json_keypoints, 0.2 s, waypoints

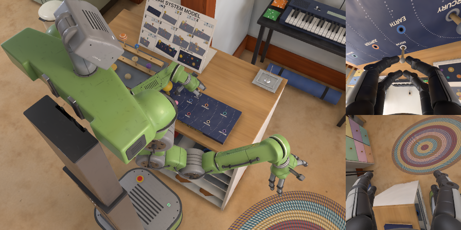R 378 -574 1076, 26 -33 -91, -96 6 -29, 126, tips 18 -74 147, 18 74 147, -18 74 147, -18 -74 147. L 559 3 929, 51 -19 -84, 28 96 -5, 11, tips 18 11 146, 18 -16 146, -18 -8 147, -18 6 147. Base. Camera -215 -575 2260, 36 37 -85, 67 -74 -3
{"right": {"points": [347.1, -534.8, 1184.6, 447.8, -578.3, 1096.9, 308.3, -570.2, 1054.4], "thumb": [18.4, -73.8, 146.7], "index": [18.4, 73.7, 146.7], "middle": [-18.4, 73.7, 146.7], "ring": [-18.4, -73.7, 146.7]}, "left": {"points": [497.4, 25.5, 1029.9, 563.1, 18.1, 928.6, 554.4, -12.1, 930.0], "thumb": [18.3, 11.4, 146.5], "index": [18.4, -16.0, 146.4], "middle": [-18.4, -8.4, 146.7], "ring": [-18.4, 6.4, 147.1]}, "base": [0.0, 0.0, 0.000]}

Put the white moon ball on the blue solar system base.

{"right": {"points": [347.3, -534.5, 1184.6, 447.9, -578.2, 1096.9, 308.3, -570.2, 1054.4]}, "left": {"points": [497.5, 25.5, 1029.8, 564.0, 20.9, 928.3, 553.7, -14.9, 930.0], "thumb": [18.3, 17.0, 146.4], "index": [18.4, -21.0, 146.4], "middle": [-18.4, -14.2, 146.2], "ring": [-18.4, 13.4, 147.0]}, "base": [-0.1, 0.0, 0.000]}
